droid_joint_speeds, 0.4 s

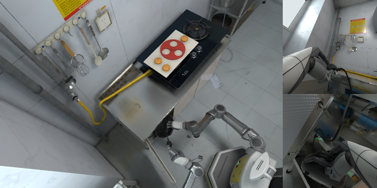R joints 67 38 -52 109 28 -75 59, 740 -34 269, 38 10 -92, 88 27 40, 20, tips 16 33 131, 26 74 134, 5 64 130, -11 67 129. L joints 72 59 -38 129 8 -80 114, 644 161 595, 85 -46 -26, -49 -53 -69, 3, tips 18 -43 131, 16 -76 134, 7 -49 68, -11 -46 60. Torso joints 56. Base. Camera 573 388 1953, 31 -31 -90, -85 -52 -11

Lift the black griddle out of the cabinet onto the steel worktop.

[0.04, 0.08, 0.09, 0.45, 0.21, -0.42, 0.14, 0.97, 0.003, 0.000, 0.002, 0.000, 0.000, 0.000, 0.000, 0.000, 0.000, 0.000, 0.004, 0.001, 0.61, 0.05, -0.13, -0.38, 0.24, -0.15, -0.52, 1.00, 0.000, 0.000, 0.000, -0.003, 0.001, 0.000, 0.000, 0.000, 0.000, 0.000, 0.000, 0.000, -0.002, 0.000, 0.000, 0.000]
